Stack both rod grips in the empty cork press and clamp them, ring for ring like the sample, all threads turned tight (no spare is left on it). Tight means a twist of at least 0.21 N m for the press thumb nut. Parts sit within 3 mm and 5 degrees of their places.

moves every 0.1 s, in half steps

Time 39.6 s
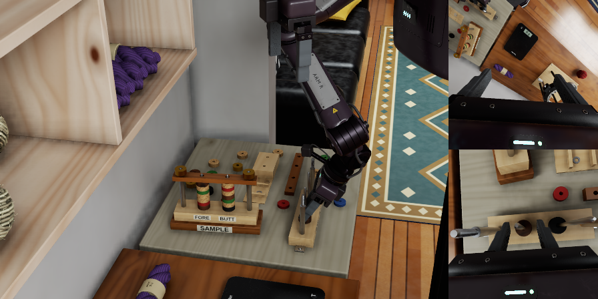C531 R540742581452587513525500597046e532634612 L522613505500600500530500405110e597541490

R488408517e467442516
R471428542
R452460566
R439496582e476466603
R435522585e491488622
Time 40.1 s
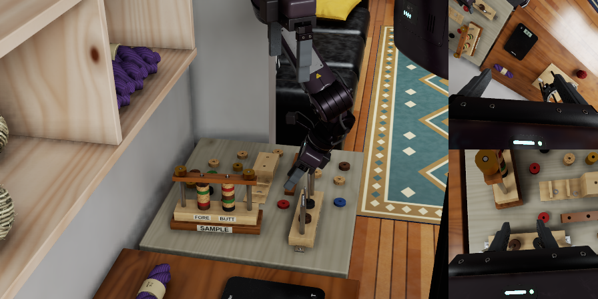C531 R529728593452587513525500597046e524621628 L522613504500600500530500405110e597540490

R437532586e504494628
R437530586e514490624
R438530584e522488607
R439530581e526490592
R438530578e531496581
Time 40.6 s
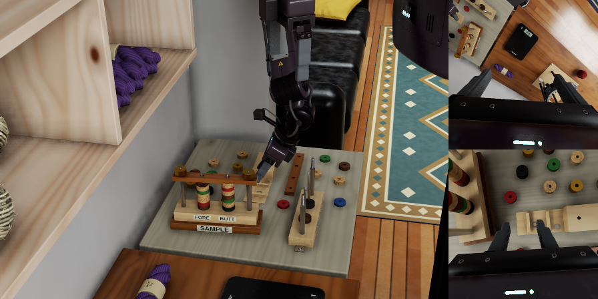C531 R511737616452587513526500597046e528619659 L522613505500600500530500405110e597541490

R436530579e535502571
R438530578e536510559
R444528574e534514547
R458520556e527514533
R473512536e518512519
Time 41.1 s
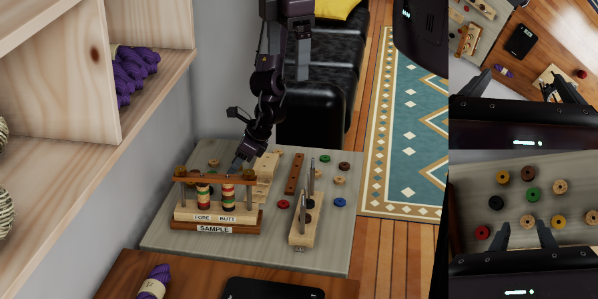C531 R495745636452587513526500597046e537621674 L522613505500600500530500405110e597541490

R487504514e509510508
R498500504
hold
hold
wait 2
R502496496
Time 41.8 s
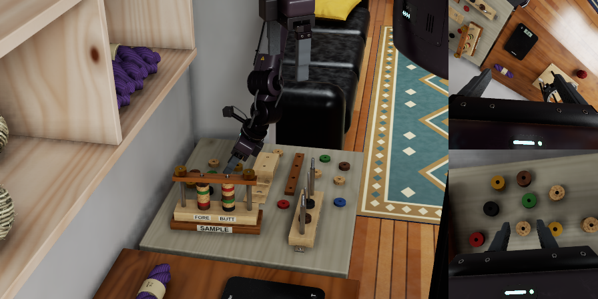C531 R493746639452587513525500597046e538622676 L522613505500600500530500405110e597541490

R502496494
hold
R503498497
hold
hold
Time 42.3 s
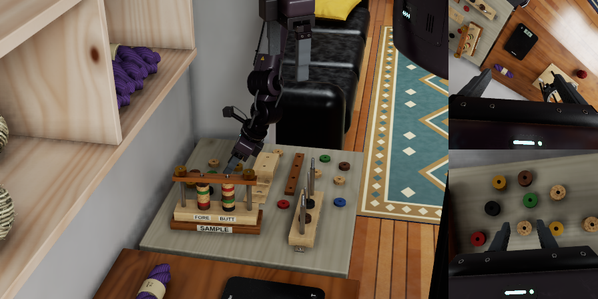C531 R493746638452587513525500597046e538622676 L522613505500600500530500405110e597541490

R503520499
R503540499
R503540499
R501528498
R503514499
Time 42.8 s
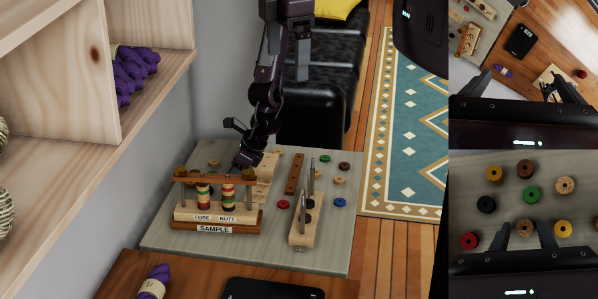C531 R493754638452587513525500597046e537628671 L521613505500600500530500405110e597541490

hold
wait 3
R502498501
hold
R500498500
hold
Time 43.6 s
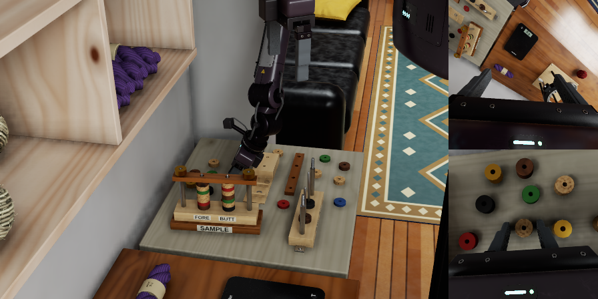C531 R493755638452587513525500597046e537628671 L522613505500600500530500405110e597541490

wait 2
R503498499500500500460
R503498499500500500460
R502498501500500500460
hold
R502498501500500500469
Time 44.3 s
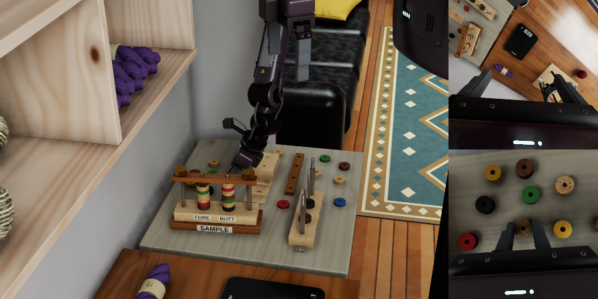C531 R493755638452587512525500597030e537628671 L522613505500600500530500405110e597541490

R503498499
R509488495
R516470487
R529450478
R544438464
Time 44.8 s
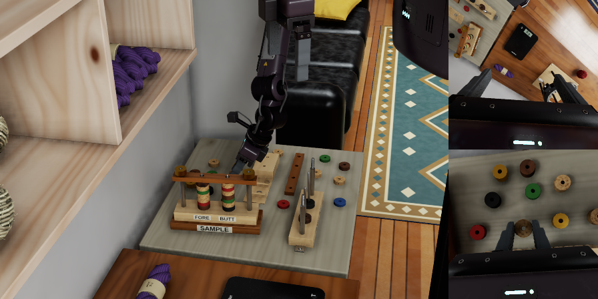C531 R498747635452587512525500597030e538625674 L521613505500600500530500405110e597541490

R557438453e502482512
R567448446e496492498
R573456442
R572458438
R574458438
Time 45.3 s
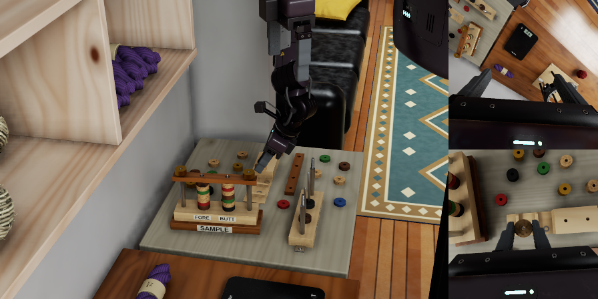C531 R516734619452587512525500597030e538624675 L522613505500600500530500405110e597541490

R574460440
R569464447
R559468454
R555470458502500501500
R545476461e564602473
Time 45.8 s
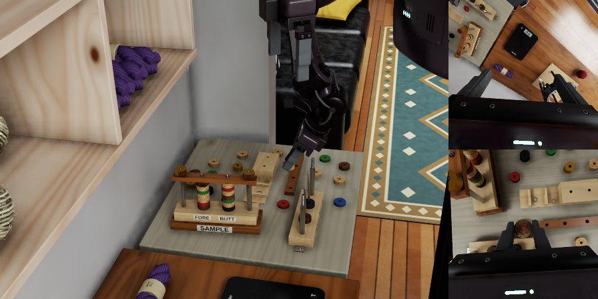C531 R533724606452587512525501597030e544640670 L522613505500600500530500405110e597541490

R532482472e593598492
R524488484e602578507
R523488488e589554506
R523486486e570538499
R522486483
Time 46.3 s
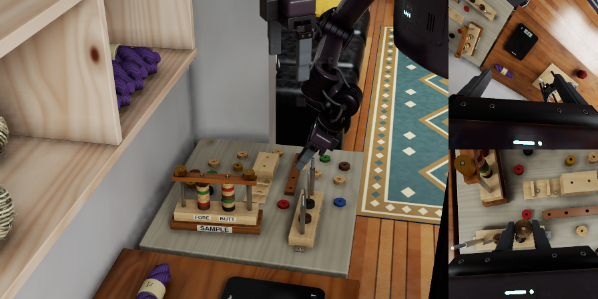C531 R538721601452587513525500597030e569659669 L522613505500600500530500405110e597540490

R523486482
R526484481e532514496
R522486483e518506499
hold
hold
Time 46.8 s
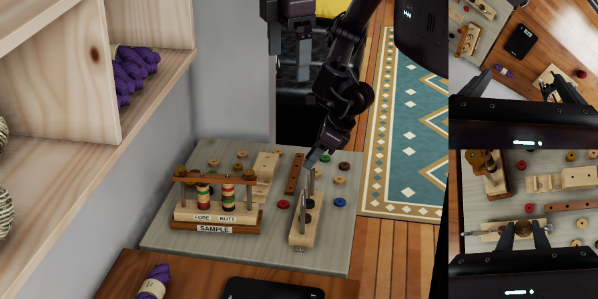C531 R543718597452587513525500597030e577662669 L522613505500600500530500405110e597541490

hold
hold
hold
hold
R504500502
hold
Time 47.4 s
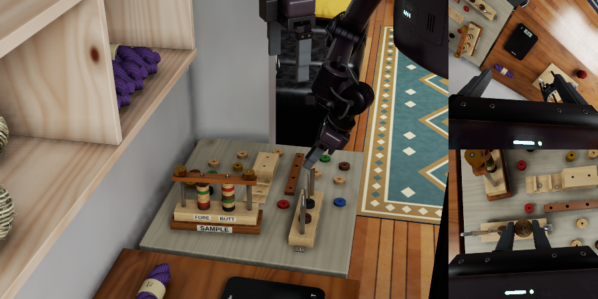C531 R543718597452587513525500597030e577662669 L522613505500600500530500405110e597541490

R502500501
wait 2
R503508499
R501518498e464490498
R501520498e457486499
R502520501e458486497
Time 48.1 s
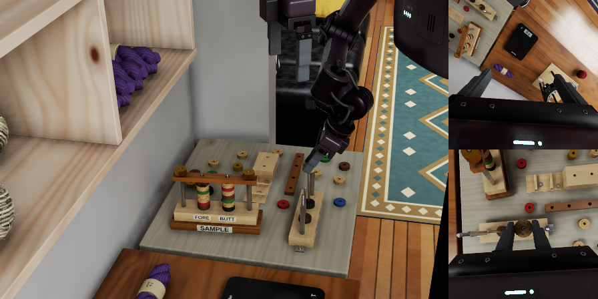C531 R543721597451586513525500597030e571660668 L522613505500600500530500405110e597541490

R503528499e447480492
R503538497e430474485
R504552495498500499500e416468468
R506564496
R503566499
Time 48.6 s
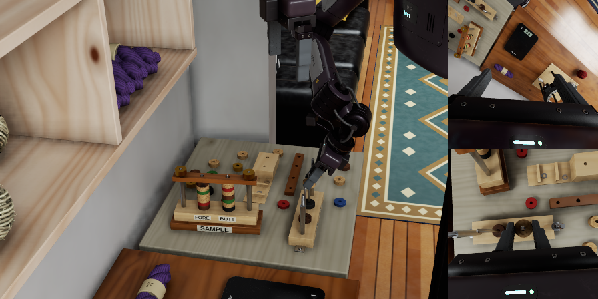C531 R544734596451586512526501597030e551653661 L522613505500600500530500405110e597541490

R504560502
R504544500
R504528500
R504514502
hold
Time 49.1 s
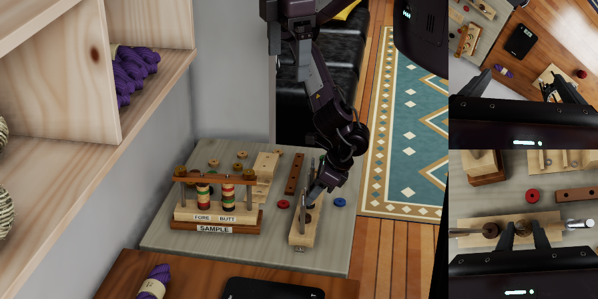C531 R544745596452587512525500597030e543649653 L522613505500600500530500405110e597541490

hold
hold
hold
hold
R502500501500500500516
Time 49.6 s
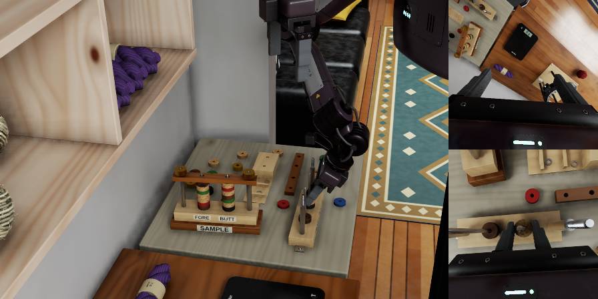C531 R544745596452587512525500597030e543649653 L522613505500600500530500405110e597541490

hold
hold
hold
hold
hold
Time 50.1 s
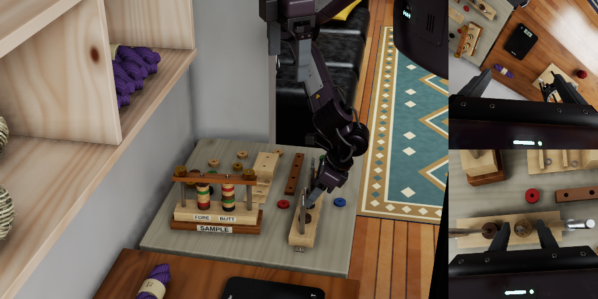C531 R544745596452587512525500597046e543649653 L522613505500600500530500405110e597541490

R497486501
R487466505500498500500
R476444509500494500500
R466426514500492500500
R454428526502490501500
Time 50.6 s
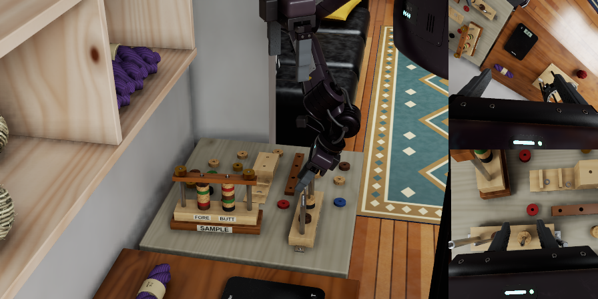C531 R537732598452587510521500598046e544646661 L522613505500600500530500405110e597541490

R442448543501488503500
R441482551499488502500
R450522555500490500500
R457546555501492498500
R448554550500492500500e488462508
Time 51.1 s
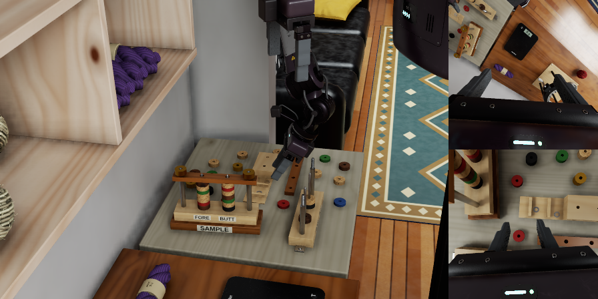C531 R522735612451587506511500599046e534625669 L521613505500600500530500405110e597541490

R433552539500490500500e504490515
R420544520500490500500e506506507
R410534501498490499500
R408524487498490499500
R415514481500492500500
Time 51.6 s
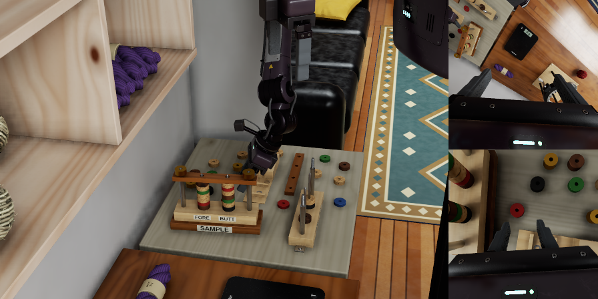C531 R498745614451587501502500600046e534625668 L522613505500600500530500405110e597541490

R438508482499494502500
R462504488
R485500496500498500500
hold
hold
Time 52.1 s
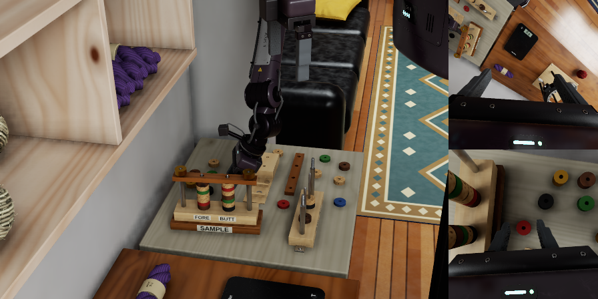C531 R491746612450587499499500600046e532626664 L522613505500600500530500405110e597540490

hold
R501522498
R501542498
R503540499
R503528499
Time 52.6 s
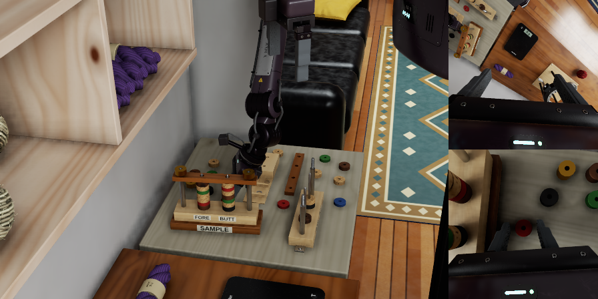C531 R491753612450587499500500600046e532630660 L521613505500600500530500405110e597541490

R503514499
hold
hold
hold
R502498501501500503460
R502498501501500503460
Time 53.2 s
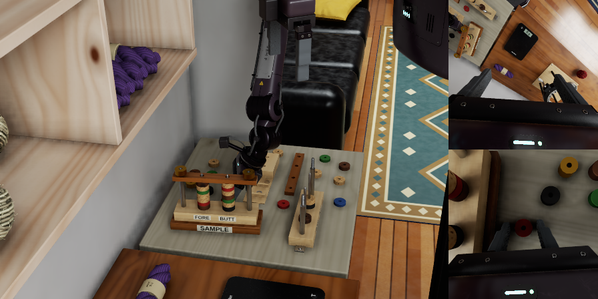C531 R491755612450586500499500600046e533631659 L522613505500600500530500405110e597541490

R503498499500500500460
hold
R502498501500500500469
R502498501
R502494501
